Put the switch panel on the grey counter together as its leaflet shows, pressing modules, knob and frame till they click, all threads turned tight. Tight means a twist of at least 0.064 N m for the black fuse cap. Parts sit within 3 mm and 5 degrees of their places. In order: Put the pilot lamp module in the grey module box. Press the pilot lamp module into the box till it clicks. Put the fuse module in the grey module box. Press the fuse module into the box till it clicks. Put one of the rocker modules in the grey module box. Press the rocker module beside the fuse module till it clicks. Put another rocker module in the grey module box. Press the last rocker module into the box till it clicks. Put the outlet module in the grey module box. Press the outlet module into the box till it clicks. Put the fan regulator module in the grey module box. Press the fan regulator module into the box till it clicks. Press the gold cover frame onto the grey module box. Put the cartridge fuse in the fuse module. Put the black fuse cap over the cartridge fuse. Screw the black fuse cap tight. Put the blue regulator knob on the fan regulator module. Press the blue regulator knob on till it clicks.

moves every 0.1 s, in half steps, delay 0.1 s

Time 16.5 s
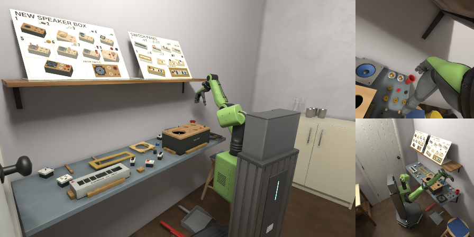C514 R548557618500600500447500585096t515488623i521606624m504606625r487607622e585557549

hold
R505510508498504501500
R512526523495508503500
R524546542492514505500
R536558553488520507500
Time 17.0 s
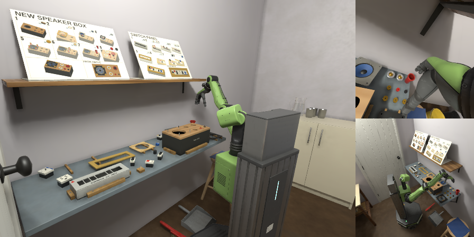C514 R550561621499600497451502587096t515488623i521606624m504606625r487607622e585559551

R542570559486524509500
R543574558486524509500
R546572554490524506500
R548572550489526505500
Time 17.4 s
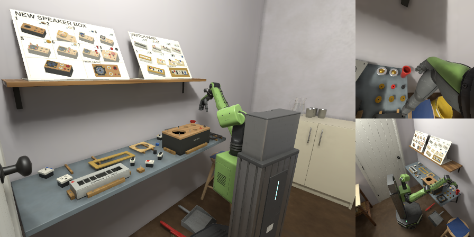C514 R559576633491599488466508594096t515488623i521606624m504606625r487607622e589566558

R549574547489526505500
R551572544489524505500
R554572541490524504500
R557574538492526503500
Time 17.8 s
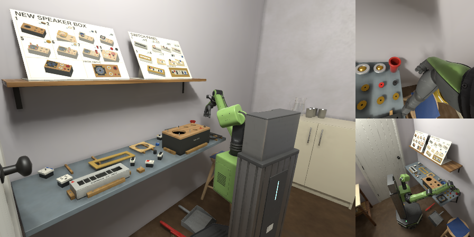C514 R569591643485597482484515598096t515488623i521606624m504606625r487607622e594576565

R558574536491526501500
R561574533491526501500
R562572527491526501500
R564572526493526500500
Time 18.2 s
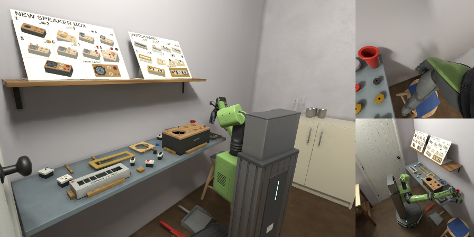C514 R582607650479596479503522598096t515488623i521606624m504606625r487607622e600587571

R566572522493526500500
R570570517494526499500
R571566515493526497500
R572566514495526496500
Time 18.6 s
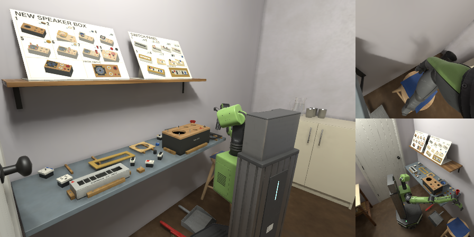C514 R597623655476595479522527594096t515488623i521606624m504606625r487607622e606597574

R575564510495526496500
R577564506495526496500
R578560503497526495500
R578558500497526495500
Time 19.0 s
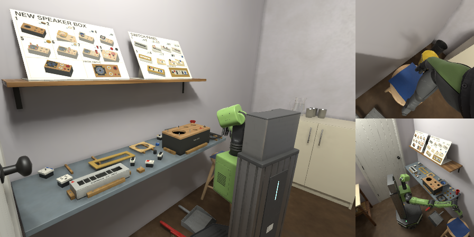C514 R613637657474594480541529586096t515488623i521606624m504606625r487607622e613606575

R581556497497526495500
R584554494497526492500
R585550492499526491500
R585546489499526491500
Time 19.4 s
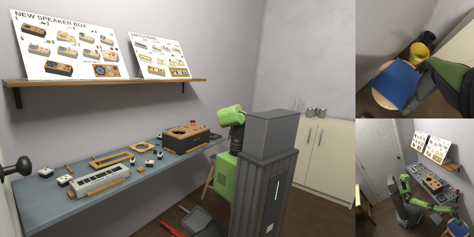C514 R631649656475595484558529576096t515488623i521606624m504606625r487607622e621615574

R577538487499522491500
R561528488500518493500
R538516493500512496500
R514506496
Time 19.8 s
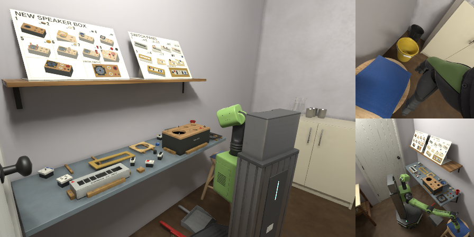C514 R647657654478597487571525565096t515488623i521606624m504606625r487607622e629622572

hold
hold
R500500500
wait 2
R500496500
R500490500e500492500
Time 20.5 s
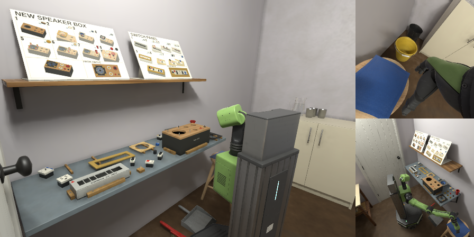C514 R647657654478597487572525565096t515488623i521606624m504606625r487607622e630622572

R500482500e500484500
R500476500e500476500
R500470500e500470500
R498464501e500464500
